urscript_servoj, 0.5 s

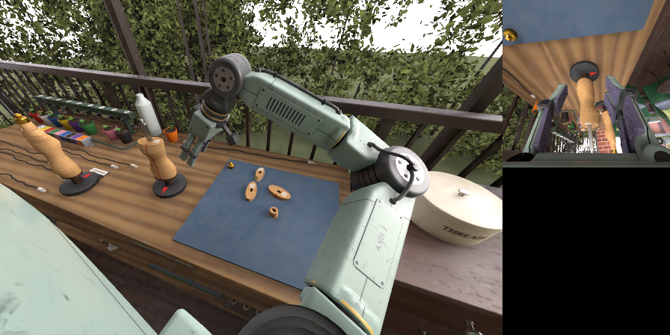R joints 13 101 -61 110 112 -82 8, 493 397 207, -14 49 -86, -99 -14 9, 58. Torso joints 568. Base. Camera 228 44 506, 64 40 -66, 53 -85 0
servoj([0.2293, 1.7580, -1.0702, 1.9203, 1.9635, -1.4239, 0.1315])
rq_move(132)
set_torso([0.568])
set_base([0.000, 0.000, 0.0000])

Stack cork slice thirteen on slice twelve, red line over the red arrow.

servoj([0.6129, 1.6070, -1.0523, 2.1619, 1.9058, -1.4428, 0.1800])
rq_move(141)
set_base([0.000, 0.000, -0.0001])
